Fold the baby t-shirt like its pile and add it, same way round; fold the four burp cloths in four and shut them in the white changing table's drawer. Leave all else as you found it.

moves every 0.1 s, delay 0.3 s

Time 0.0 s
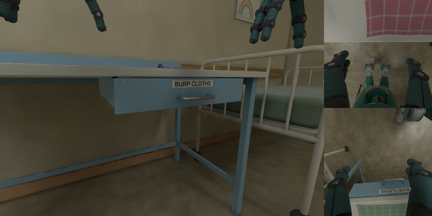C511 R567476337500600501409501459126t500425646i512574647m488574647e621444292 L450470328500600500591499541126t500575645i512426647m488426647e404429272 E475511

hold
R500499500 L500498500
R500495500e500500502 L500495500e500499501
R500490500e500498503 L500490499e500497501
R500486500e500493502 L500487499e501493500
R500484499e500489502 L501483500e502489500
R500480499e500485501 L501479500e503485499
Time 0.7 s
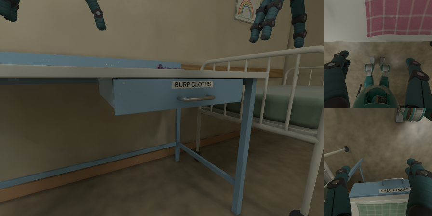C511 R567476337500600501409501459126t500425646i512574647m488574647e621445293 L450470328500600500591499541126t500575645i512426647m488426647e404430272 E475511

R500476500501500500500e499483502 L501476500501500500500e504483499
R500476500e499483502 L500477500e504483499
R500477500e499481501 L499478500e504482498
R500482500e499482500 L499482500e503483499
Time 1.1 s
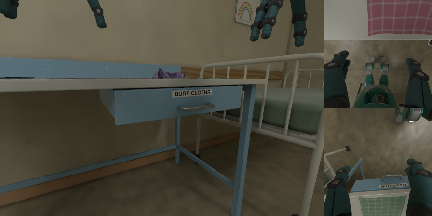C511 R567475337500600501409501459126t500425646i512574647m488574647e620448294 L450469328500600501591499541126t500575645i512426647m488426647e405432272 E475511

R500481500e499482500 L500480500e504483499
R500482501e499482500 L501482500e504484499
R500483500e499483500 L500484500e503485499
R500483500e500483500 L500483500e503484499
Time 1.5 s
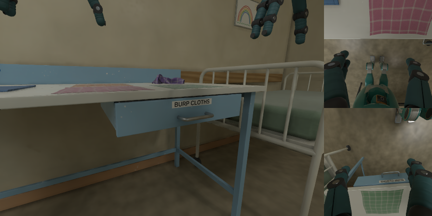C511 R567474337500600502409501459126t500425646i512574647m488574647e620448294 L450468327500600501591499542126t500575645i512426647m488426647e406433271 E475511

R500480500e500481500 L500480500e503482499
R500478500e499478499 L500478500e504480499
R500479500e499478499 L500479500e504480498
R500481500e499480499 L500481500e503482499
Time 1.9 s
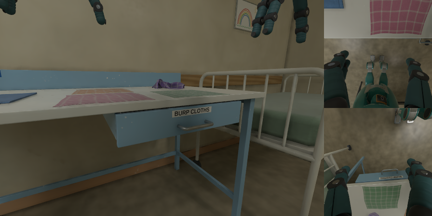C511 R567474336500600502409501459126t500425646i512574647m488574647e620448294 L451467327500600501591499542126t500575645i512426647m488426647e408433270 E475511

R500480500e500480498 L500481500e503482499
R500481500e500479498 L500480500e503481498
R500479500e500479498 L500479500e504480498
R500478500501500500500e500478498 L500479500e504480498
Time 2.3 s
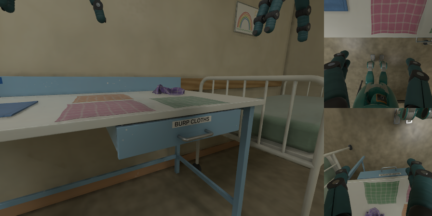C511 R567473336500600502409501459126t500425646i512574647m488574647e620448293 L451467326500600501591499542126t500575645i512426647m488426647e409434269 E475511

R500480500e501477497 L500480500e503480497
R500478500e500474496 L500477500501500501500e504477497
R500477500e500472495 L501476500e505476496
R500478499e500472494 L501477499e505477496
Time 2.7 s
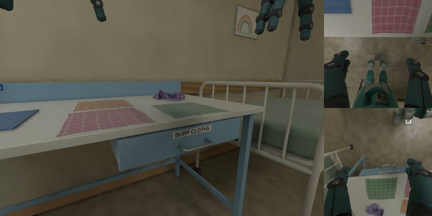C511 R568473335500600502409501459126t500425646i512574647m488574647e620447291 L451466325500600501591499542126t500575645i512426647m488426647e412434267 E475511

R500479499e501473494 L500479499e505478495
R500479500e501472493 L500479500e506478495
R501479500e501471492 L500479500e507477494
R501480499e500469491 L500479500e508477493
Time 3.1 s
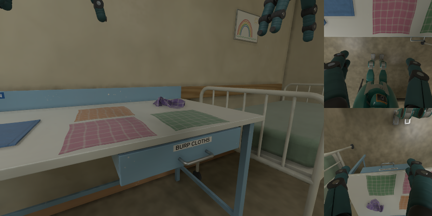C511 R568474333500600502409501459126t500425646i512574647m488574647e620446288 L452467324500600502591500542126t500575645i512426647m488426647e414435264 E475511

R500480499501500500500e500466490 L500480499e509477493
R500479500e499462488 L501480500e512477492
R500481500e496459486 L500482500e515478491
R501485501e494458485 L500487501e517481491
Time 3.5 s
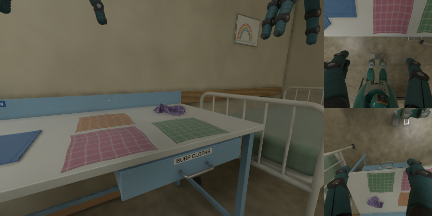C511 R569476332500600502409501458126t500425646i512574647m488574647e621444283 L453469322500600502591500542126t500575645i512426647m488426647e418436260 E475511

R501490501499500500500e492463487 L499492501499500500500e518486492
R500495502e492474492 L499497502499500499500e514494496
R500501502499501500500e494487497 L499502503499500499500e508501500
R500502502 L499504502
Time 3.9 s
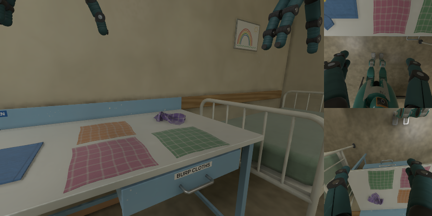C511 R569481331500600503409501458126t500425646i512574647m488574647e620440277 L453475322499600502591500542126t500575645i512426647m488426647e425440256 E475511

R500499501500500500500
hold
hold
hold
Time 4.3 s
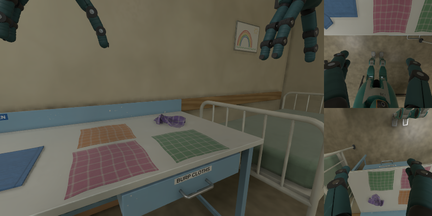C511 R569485332500600500409500459126t500425646i512574647m488574647e617435275 L453480322501600500591499542126t500575645i512426647m488426647e429442255 E475511

E510507
E534524
E564545
E584559
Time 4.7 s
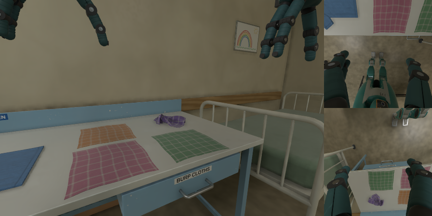C511 R569485331500600501409501459126t500425646i512574647m488574647e617435275 L453479322501600500591499542126t500575645i512426647m488426647e429442255 E476511

E584558
E561543
hold
hold
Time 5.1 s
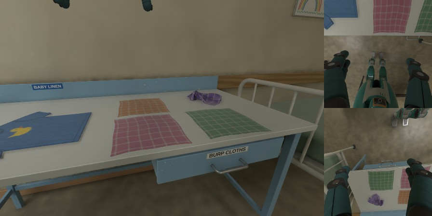C522 R594480310500600501401501484126t500425646i512574647m488574647e625431243 L479474332501600500599499516126t500575645i512426647m488426647e439438273 E491522

hold
L500499500
hold
hold
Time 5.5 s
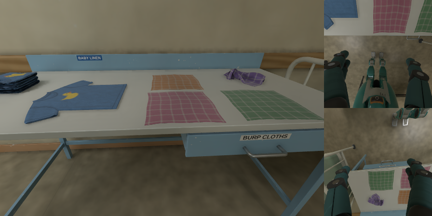C528 R606478295501600501400501500126t500425646i512574647m488574647e626429223 L496472334501600500600499500126t500575645i512426647m488426647e447435283 E500529

hold
E512498
E538493
E572486
E602481
E621477
E624477
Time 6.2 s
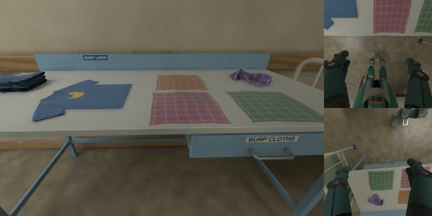C528 R610478289501600501400501505126t500425646i512574647m488574647e626429216 L502472334501600500600499495126t500575645i512426647m488426647e450435285 E503528

E610480
E579485
hold
hold
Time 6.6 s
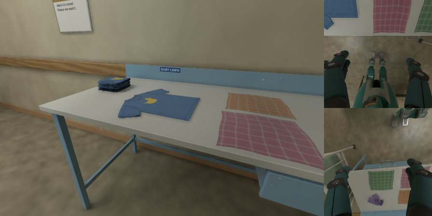C523 R626480232501600500413501550126t500425646i512574647m488574647e607431160 L550474321501600500587499450126t500575645i512426647m488426647e482437301 E530523

hold
hold
hold
hold
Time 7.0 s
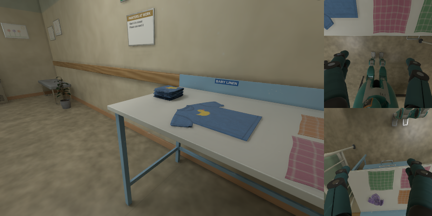C520 R622481198501600500430501571126t500425646i512574647m488574647e585432134 L574475304501600500570499429126t500575645i512426647m488426647e502438303 E545520

hold
E495500
E479500
E453500
E422500
E393500
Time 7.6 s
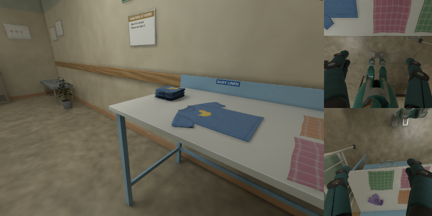C520 R622481199501600500430501571126t500425646i512574647m488574647e586432134 L573475305501600500571499429126t500575645i512426647m488426647e502438303 E545520

E368500
E351500
E341500
E339500
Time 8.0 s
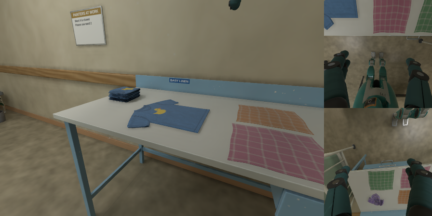C520 R625481242501600500410501543126t500425646i512574647m488574647e612432169 L543475325501600500590499457126t500575645i512426647m488426647e476438299 E525520

E346500
E361500
E383500
E412500
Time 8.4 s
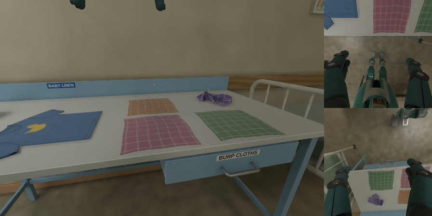C520 R587481317500600501403501476126t500425646i512574647m488574647e624432252 L471475330501600500597499524126t500575645i512426647m488426647e435438268 E486520

E444500
hold
hold
hold
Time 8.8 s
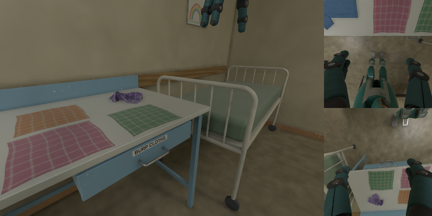C520 R534481348500600501426501433126t500425646i512574647m488574647e597432308 L426475304500600501574499567126t500575645i512426647m488426647e424438232 E458520

hold
hold
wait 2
B501501500
B504504500
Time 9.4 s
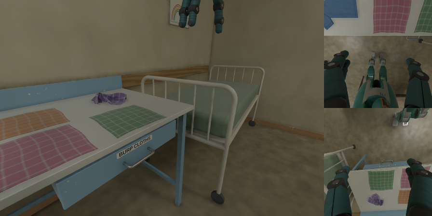C520 R526481350500600501430501428126t500425646i512574647m488574647e591432314 L421475298500600501569499572126t500575645i512426647m488426647e424438227 E454520

B507508501
B511513501
B514517501
B518520501
B521523502
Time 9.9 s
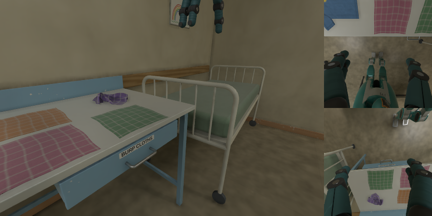C520 R526481350500600501430500428126t500425646i512574647m488574647e592432314 L421475298500600501569500572126t500575645i512426647m488426647e424438227 E454520

R499500500 B523526502
B525529502
B527531502
B529533502
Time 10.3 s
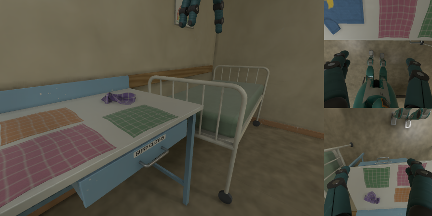C520 R526481350500600501430500428126t500425646i512574647m488574647e593432314 L421475298500600501569500572126t500575645i512426647m488426647e425438227 E454520

B531535503
B532536503
B533537503
B533538503
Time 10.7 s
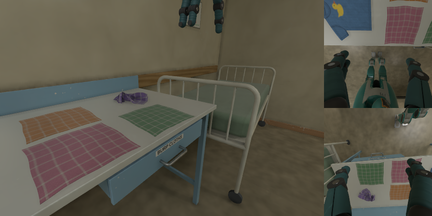C520 R526481349500600501430500428126t500425646i512574647m488574647e594432314 L421475298500600501569499572126t500575645i512426647m488426647e426438227 E454520

B534538503
B533538502
B533538502
B532536503
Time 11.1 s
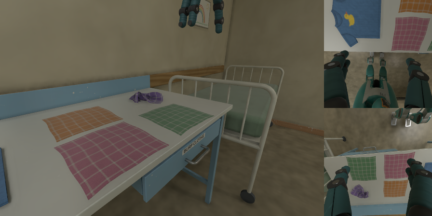C520 R526481350500600501430501428126t500425646i512574647m488574647e594432314 L421475298500600501569499572126t500575645i512426647m488426647e426438227 E454520

B530534503
B528532502
B526530502
B525528502
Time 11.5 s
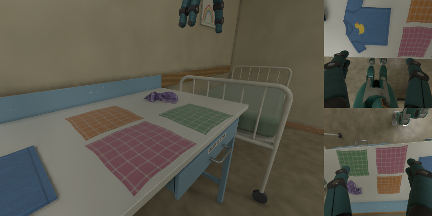C520 R526481349500600501430501428126t500425646i512574647m488574647e594432314 L421475298500600501569499572126t500575645i512426647m488426647e426438227 E454520

B522525502
B519522501
B516518501
B513514501
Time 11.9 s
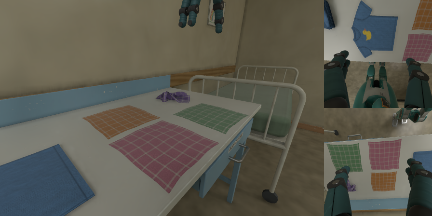C520 R526481349500600501430501428126t500425646i512574647m488574647e593432314 L421475298500600501569499572126t500575645i512426647m488426647e426438227 E454520

B509510501
B506507501
hold
hold
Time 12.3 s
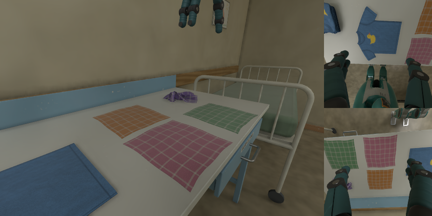C520 R526481349500600501430501428126t500425646i512574647m488574647e592432314 L421475298500600501569499572126t500575645i512426647m488426647e425438227 E454520

hold
hold
hold
hold
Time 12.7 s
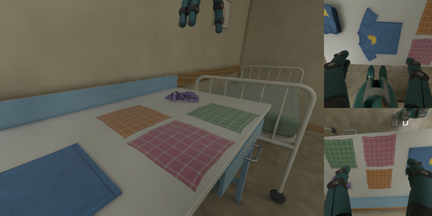C520 R526481350500600501430501428126t500425646i512574647m488574647e591432314 L421475298500600501569499572126t500575645i512426647m488426647e424438227 E454520

E506502
E526507
E557515
E591523
